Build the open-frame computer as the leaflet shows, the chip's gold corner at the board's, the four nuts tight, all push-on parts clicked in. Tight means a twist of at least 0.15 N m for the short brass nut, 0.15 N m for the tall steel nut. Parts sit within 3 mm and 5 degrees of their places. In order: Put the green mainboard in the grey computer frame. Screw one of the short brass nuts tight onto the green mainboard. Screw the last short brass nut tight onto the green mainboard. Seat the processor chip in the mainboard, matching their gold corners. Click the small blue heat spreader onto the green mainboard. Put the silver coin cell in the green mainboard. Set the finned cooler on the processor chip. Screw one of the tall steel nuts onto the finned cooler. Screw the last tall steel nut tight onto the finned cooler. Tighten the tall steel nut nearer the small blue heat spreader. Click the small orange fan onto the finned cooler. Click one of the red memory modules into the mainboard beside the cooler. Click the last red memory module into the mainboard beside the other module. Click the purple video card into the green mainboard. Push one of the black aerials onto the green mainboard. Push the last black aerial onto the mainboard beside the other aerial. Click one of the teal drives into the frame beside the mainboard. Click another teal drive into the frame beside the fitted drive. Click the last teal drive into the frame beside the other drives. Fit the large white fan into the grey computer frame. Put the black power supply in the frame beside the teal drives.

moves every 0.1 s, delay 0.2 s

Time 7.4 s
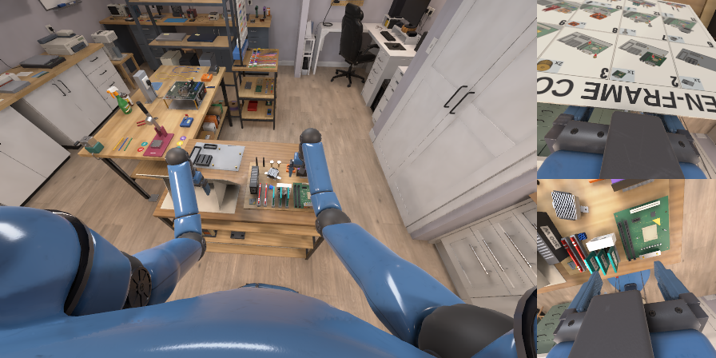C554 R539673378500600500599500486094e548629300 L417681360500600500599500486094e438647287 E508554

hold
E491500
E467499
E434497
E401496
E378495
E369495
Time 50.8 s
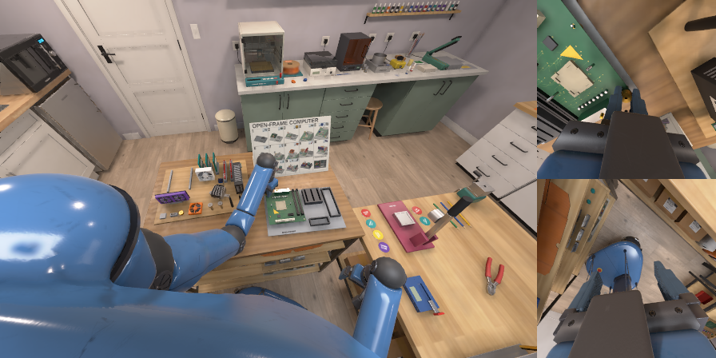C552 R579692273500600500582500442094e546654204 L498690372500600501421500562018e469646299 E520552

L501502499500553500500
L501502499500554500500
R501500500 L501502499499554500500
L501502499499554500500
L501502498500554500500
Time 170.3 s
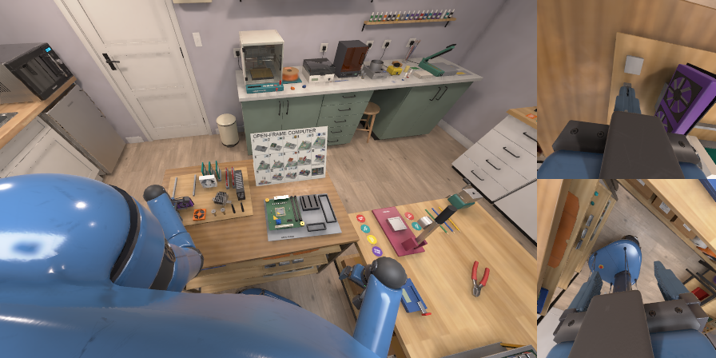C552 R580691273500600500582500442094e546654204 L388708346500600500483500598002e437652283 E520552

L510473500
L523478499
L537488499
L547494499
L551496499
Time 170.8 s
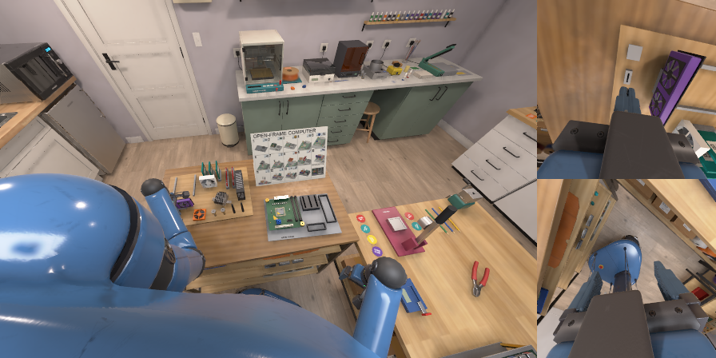C552 R580691273500600500582500442094e546654204 L396697346500600500483500598002e441653280 E520552

L552498499500501500500
L551498499
L551498499500501499500
L552499499
L552500499
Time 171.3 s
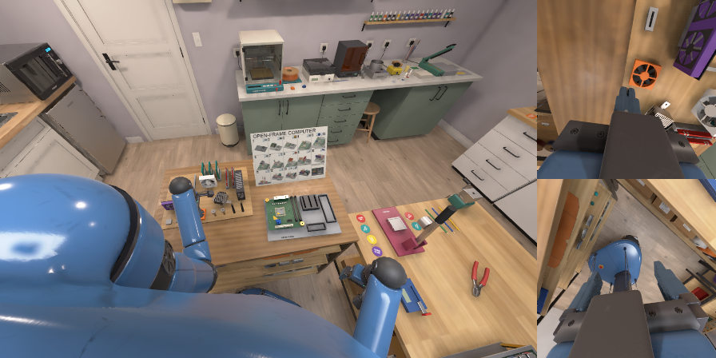C552 R580691273500600500582500442094e546654204 L427695346499600500484500599002e450656271 E520552

L552500500500501499500
L552500500
L552499499
L552500499
L552500500500501499500
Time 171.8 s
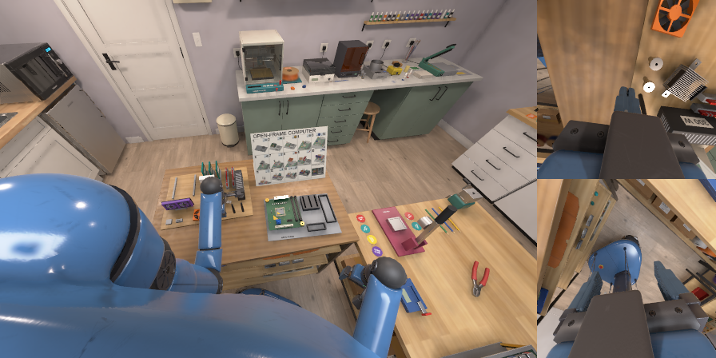C552 R580691273500600500582500442094e545654204 L456695345499600500485500599002e454656268 E520552

L552500500
L552500500
L552500500500501499500
L552499500
L553499499
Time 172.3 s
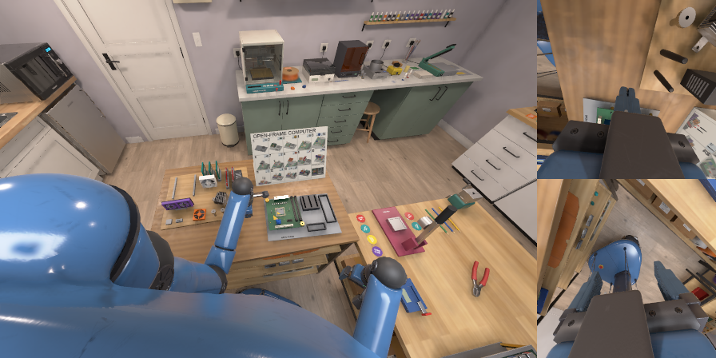C552 R580691273500600500582500442094e546654204 L485695345499600500487500599002e458655272 E520552

L553500500
L552500500500501499500
L551501500
L547505500
L540509500
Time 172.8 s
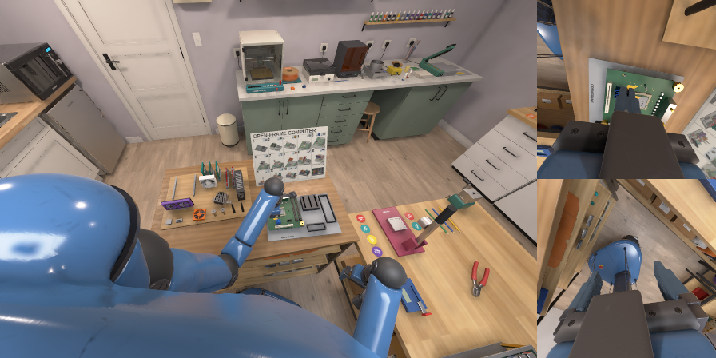C552 R580691273500600500582500442094e546654204 L513695344500600500488500599002e468653281 E520552

L526511500
L513511500
L504506500500501500500
hold
L500500500
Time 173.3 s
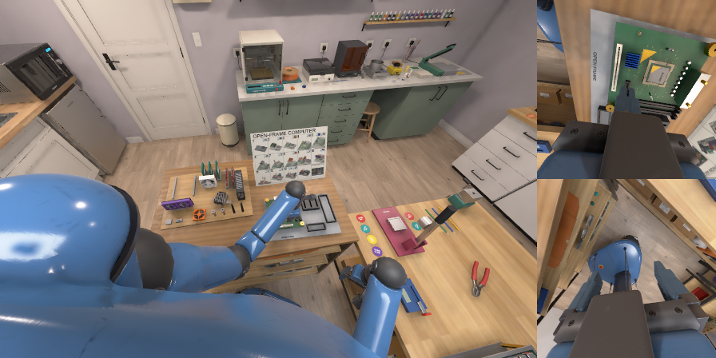C552 R579691273500600500582500442094e545654204 L526700344500600500488500599002e474651284 E520552

hold
L500501500
L500504501
L499506502500499500500
L499505501
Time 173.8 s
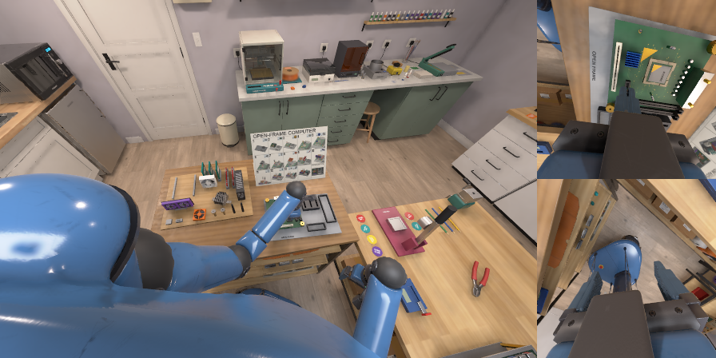C552 R579691273500600500582500442094e545654204 L526701344500600500489500599002e474651284 E520552

L500504500
L500504500
L500504500
L500504500
L500504500
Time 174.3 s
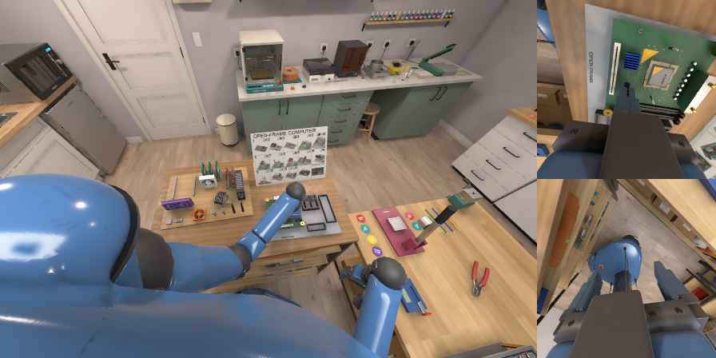C552 R580691273500600500582500442094e545654204 L526704345500600500488500599002e474651284 E520552

L500503500
L500503500
hold
hold
L500501500500500500511
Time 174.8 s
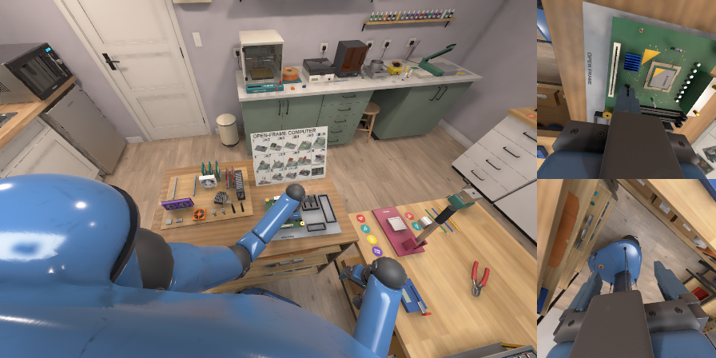C552 R580691273500600500582500442094e546654204 L526705345500600500488500599002e474651284 E520552

hold
hold
hold
hold
hold
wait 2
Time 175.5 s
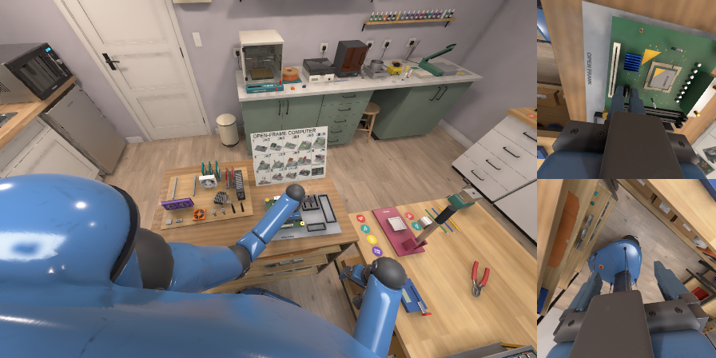C552 R580691273500600500582500442094e545654204 L526705344500600500488500599013e474651284 E520552

L500493500
L499485500500501500540
L495477502500503500540
L488473504500507500540
L474478509500516500540
L461486513500524500540
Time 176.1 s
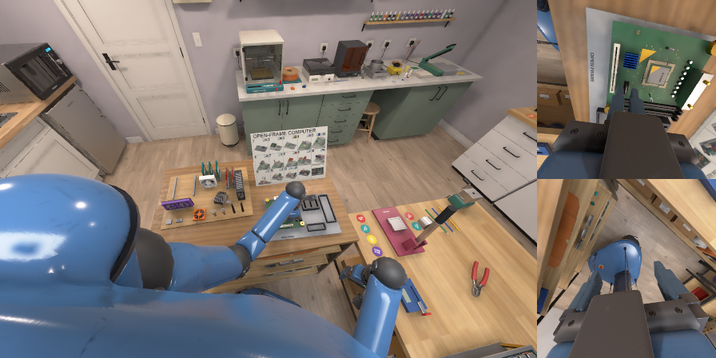C552 R579691273500600500582500442094e545654204 L523696345500600500493500600015e473651284 E520552

L453490516499528500540
L450491516499530501527
L450490517500531501500
L451491517501531500500
L451492517501531500500
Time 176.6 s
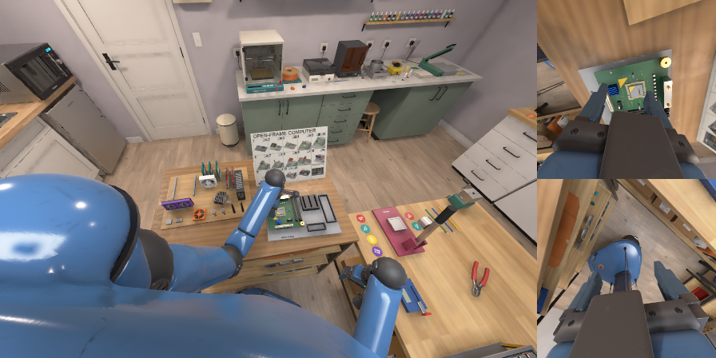C552 R580691273500600500582500442094e546654204 L498689354500600500545500589071e465652285 E520552

L450492517501531501500
L450494518501531501500
L450497517500530501500
L449499517500531501500
L449501518500531501500
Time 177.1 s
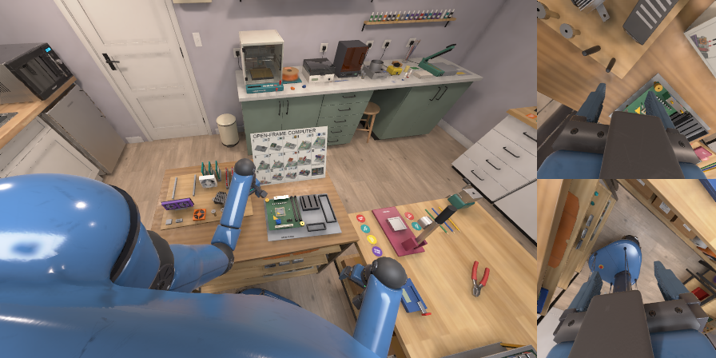C552 R580691273500600500582500442094e546654204 L470686363501600501588499548071e458652288 E520552

L450503517499531501500
L451506517500531501500
L457513515500527501500
L465519512500522501500
L478519508500514501500
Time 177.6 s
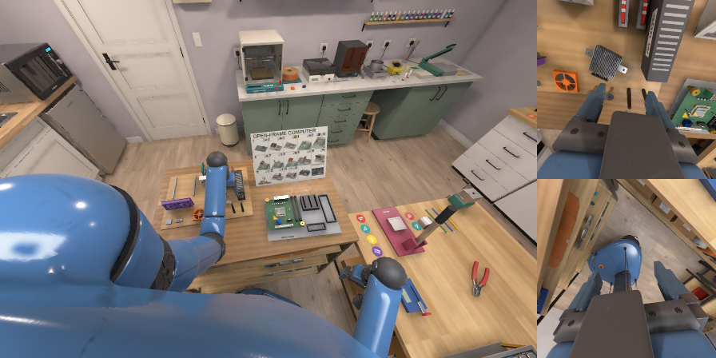C552 R580691273500600500582500442094e545654204 L445688372501600500600499497071e450649295 E520552

L490514504501506501500
L497507501
hold
L501500500500500500500
hold
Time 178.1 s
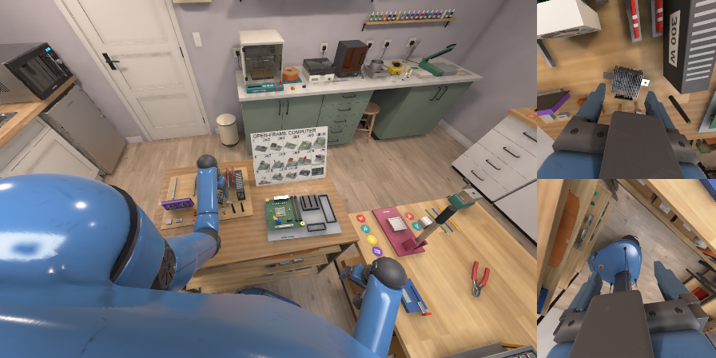C552 R580691273500600500582500442094e545654204 L437695375500600500598500479071e448649296 E520552

L500501500
L499507500
L500514501
L500519501
L500521500
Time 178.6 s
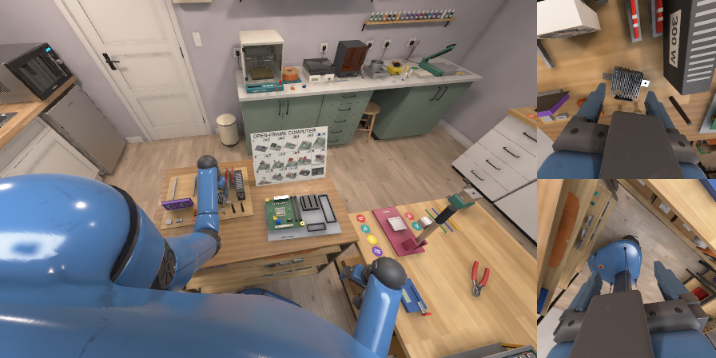C552 R580691273500600500582500442094e546654204 L437698375500600500598500479071e449649296 E520552

L500519500
L500514500
L500507500
hold
hold
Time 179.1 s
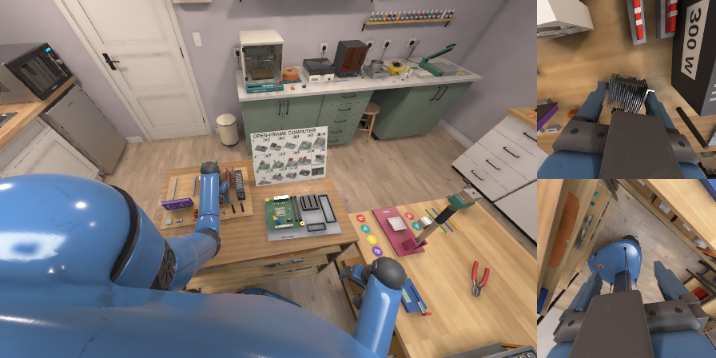C552 R580691273500600500582500442094e546654204 L437708375500600500598500479071e449649296 E520552

L500500500500500500460
L500500500500500500460
L500499500500500500460
hold
L500500500500500500460
L500500500500500500490
L500500500500500500490
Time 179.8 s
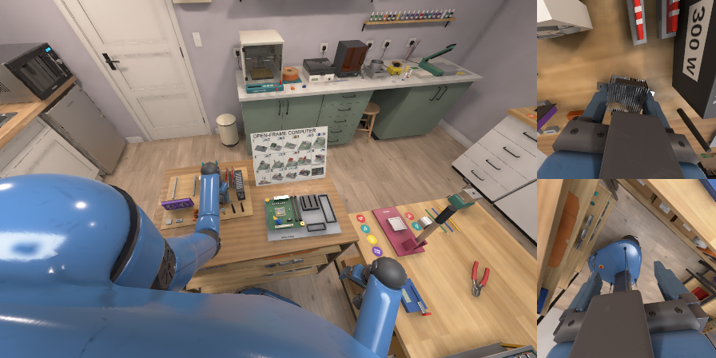C552 R580691273500600500582500442094e546654204 L437708375500600500598500479058e449649296 E520552

L500500500500500500490
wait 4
L500494500
L501486500
L504474499500499500500
L508464498
L513456497501499500500
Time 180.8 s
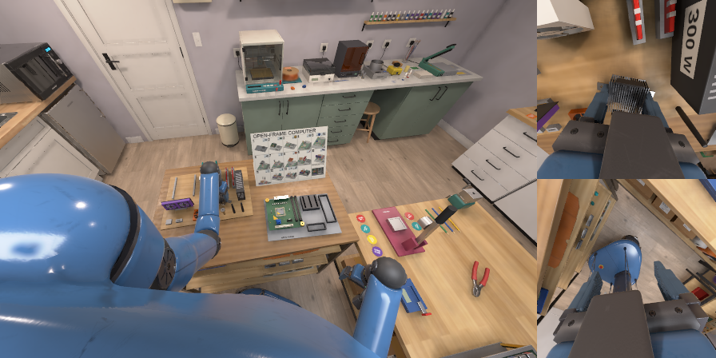C552 R580691273500600500582500442094e546654204 L438703375500600500598500479058e449649296 E520552

L518454496503498500500
L527461494505497500500
L536470493506496500500
L544484491504495499500
L548496489501494498500
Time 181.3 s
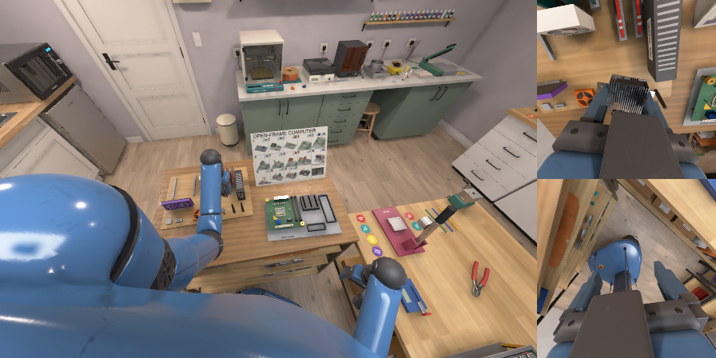C552 R580691273500600500582500442094e546654204 L451680372500600507599502484058e453650293 E520552

L549502488500494498500
L550504488499494498500
L549507487498494498500
L548510487497494499500
L548511487496494500500
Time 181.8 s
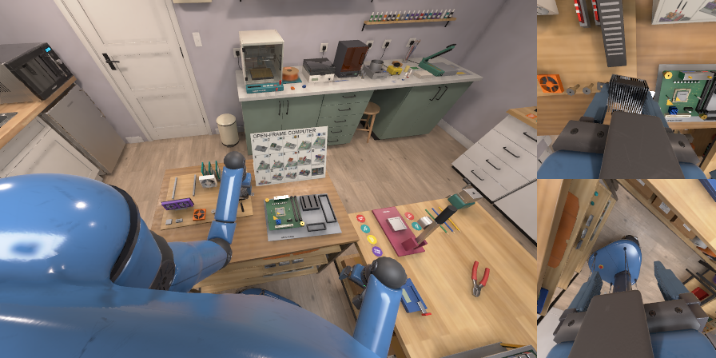C552 R580691273500600500582500442094e546654204 L478681366501600507600499496058e460651289 E520552

L548512487495495500500
L547514488496495500500
L546514489498494500500
L541514490499495500500
L535515491500496500500
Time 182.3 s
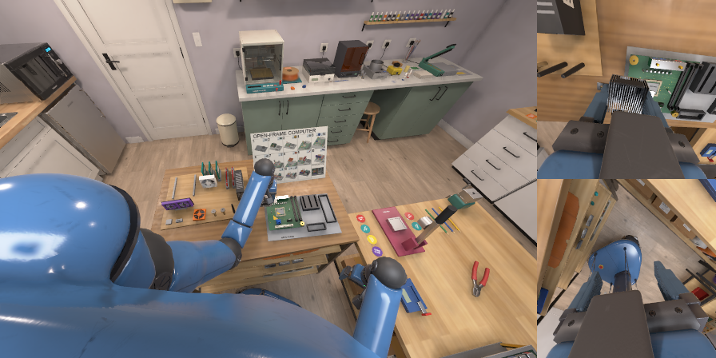C552 R580691273500600500582500442094e545654204 L504689359500600500600500508058e469650290 E520552

L522514494
L510511497500499499500
L503505500
L500501500
L499499500
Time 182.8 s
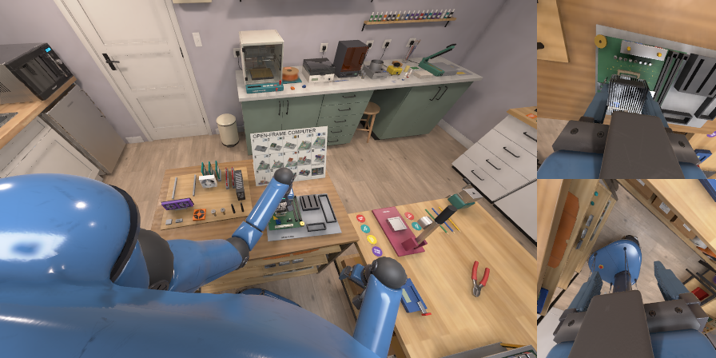C552 R579691273500600500582500442094e545654204 L515695356500600500599500512058e472649290 E520552

hold
L500500500
L500503500
L499505500
L499504500
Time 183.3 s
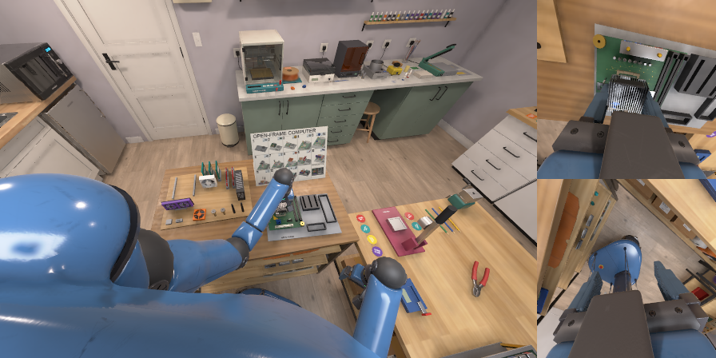C552 R580691273500600500582500442094e545654204 L515696356500600500599500512058e472649290 E520552

L500503500
L500503500
L500503500
L500504499
L500504499
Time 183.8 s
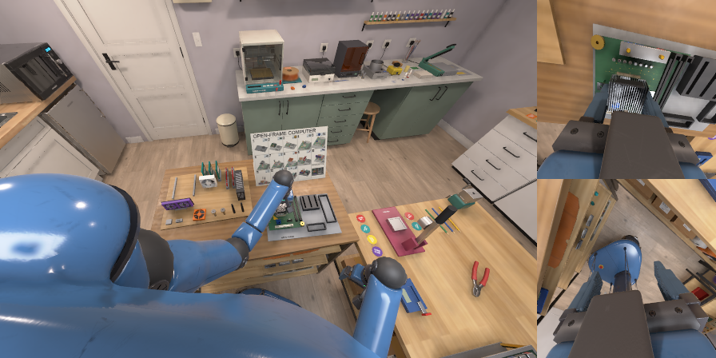C552 R580691273500600500582500442094e546654204 L515699356500600500599500512058e472649290 E520552

L500503500
L500503500
hold
hold
L500500500500500500510
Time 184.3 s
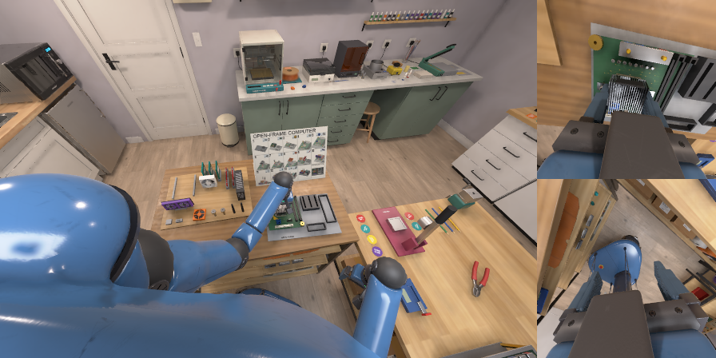C552 R580691273500600500582500442094e546654204 L515701356500600500599500512058e472650289 E520552

hold
hold
hold
hold
hold
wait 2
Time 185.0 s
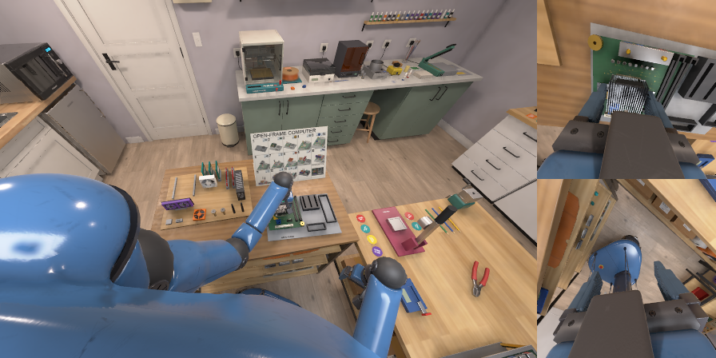C552 R580691273500600500582500442094e545654204 L515701357500600500599500512068e472650289 E520552

L500494499
L499486500
L498477500500499500500
L495471500500498500467
L484474500500494500500
L472482500500489500500
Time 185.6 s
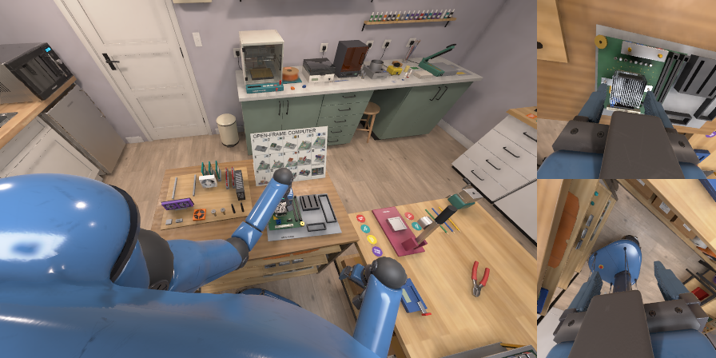C552 R579691273500600500582500442094e545654204 L513690357500600500599499514067e472649290 E520552

L462490499500486500500
L456495500501484500500
L453497500502483499500
L453497500503482499500
L454497500503482500500
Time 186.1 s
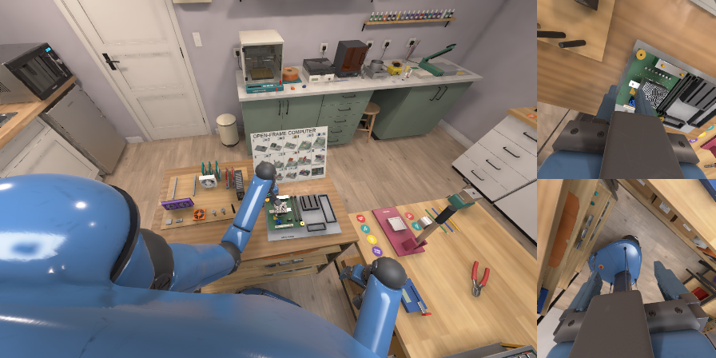C552 R580691273500600500582500442094e546654204 L493686356502600502592498539035e464652285 E520552

L454497500502483500500
L453496501502483500500
L453497500502482500500
L453497500501482500500
L453497500501483500500
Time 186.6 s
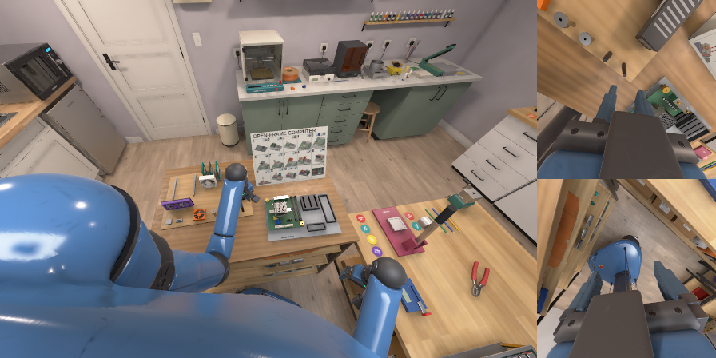C552 R580691273500600500582500442094e545654204 L466684356501600507573494568035e456654278 E520552

L456501500500484500500
L462506499499486501500
L474517499497490501500
L486526499495494500500
L494523499495498500500
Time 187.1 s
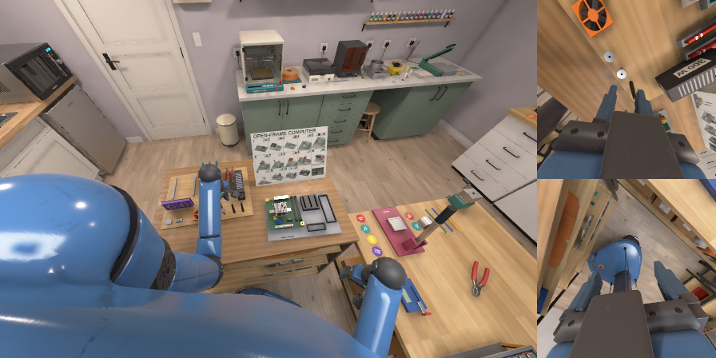C552 R580691273500600500582500442094e546654204 L444689356500600504550496586035e452655278 E520552

L499516500496500500500
L500508500
hold
hold
L500504499
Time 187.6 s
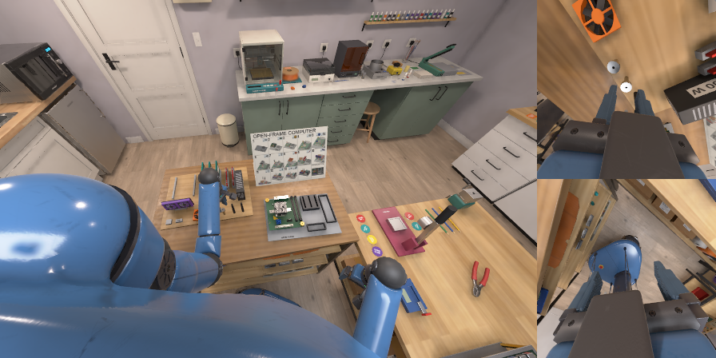C552 R580691273500600500582500442094e545654204 L443695356500600500550500587035e452654279 E520552

L500509499
L500514500
L500516500
L500514500
L500510500
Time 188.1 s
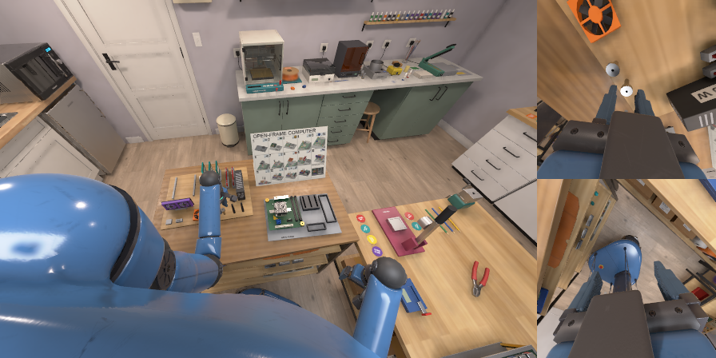C552 R580691273500600500582500442094e545654204 L443701356500600500550500587035e452655277 E520552

L500505499
hold
hold
L500500500500500500465
hold
hold
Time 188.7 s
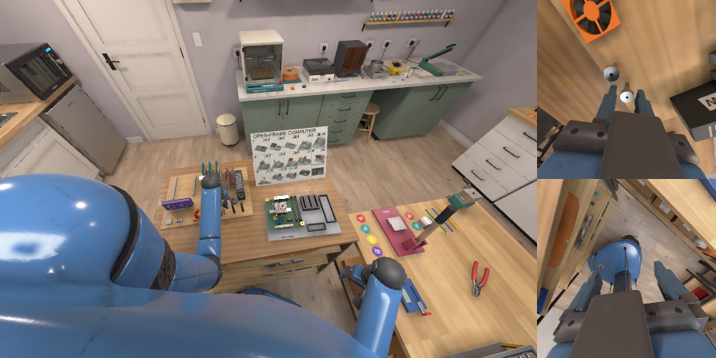C552 R580691273500600500582500442094e545654204 L443704356500600500550500587035e452655277 E520552

L500499500
hold
hold
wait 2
L500493500
L501483500501499500500
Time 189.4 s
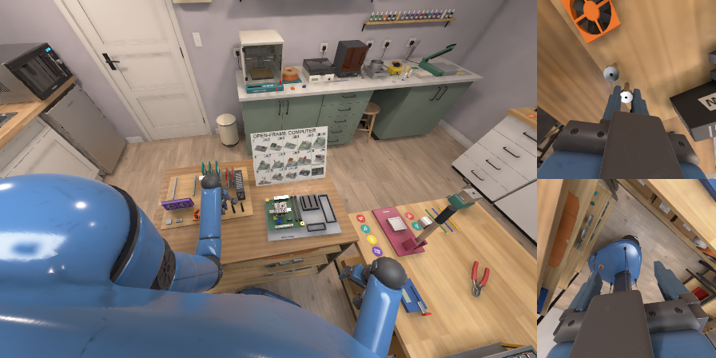C552 R580691273500600500582500442094e546654204 L443703356500600500550500587021e452655277 E520552

L503470501503498500500
L507459502506496500500
L513452503511492500500
L520451503514488499500
L531458502511481496500
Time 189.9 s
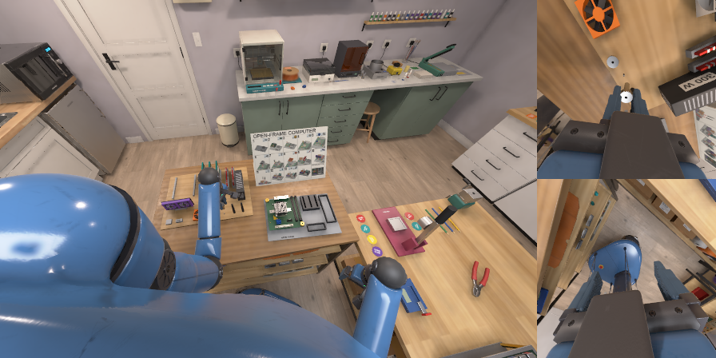C552 R580691273500600500582500442094e546654204 L446685357500599510543491590021e453655276 E520552

L542469501507475493500
L551484501503470490500
L556496500500467488500
L557501499497466488500
L557502499496466489500
